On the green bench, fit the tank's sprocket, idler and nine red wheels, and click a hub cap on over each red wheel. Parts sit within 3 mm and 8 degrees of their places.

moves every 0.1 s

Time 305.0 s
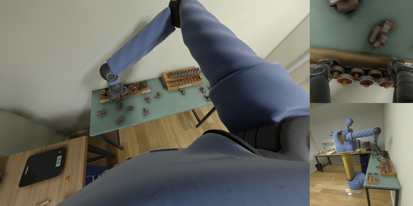C557 R430670379480589540408496462153t500407676i515590678m485589678e529536389 E484557

R505503500t500503501
R504502500
R503502500t500504501
hold
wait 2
R499501499
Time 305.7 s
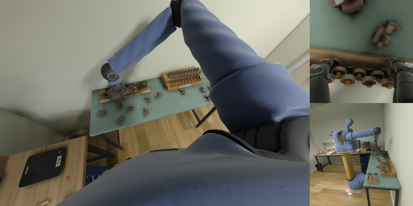C557 R432670379480589540408497462153t500408676i515590678m485589678e530536389 E484557

R499500498
R498499498t500503502
R498499497
R499499496e505500501
R499500495
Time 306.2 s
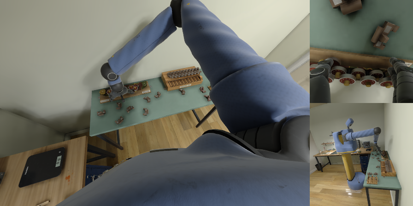C557 R431669378480590540408496462153t500409677i515590678m485589678e530535389 E484557

R499500494t500503501
R500500494
R500500495
R501501496
hold
